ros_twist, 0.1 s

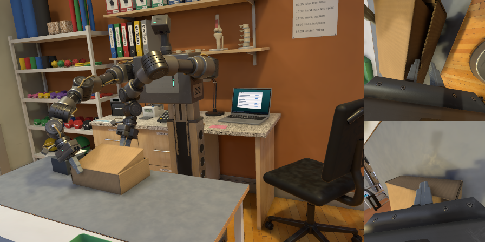R 717 -82 79, 5 57 -82, 2 -82 -57, 0. L 500 -17 90, 50 0 -87, -87 1 -50, 26. Base. Camera 1538 858 546, -86 -46 -24, -45 89 -7

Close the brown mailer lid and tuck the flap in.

right_twist: {linear: {x: 0.034, y: -0.121, z: 0.176}, angular: {x: 0.00, y: 0.00, z: 0.00}}
right_gripper: {position: 0.000}
left_twist: {linear: {x: -0.104, y: 0.049, z: 0.082}, angular: {x: 0.03, y: 0.13, z: 0.01}}
left_gripper: {position: 0.019}
cmd_vel: {linear: {x: 0.000, y: 0.000}, angular: {z: 0.00}}
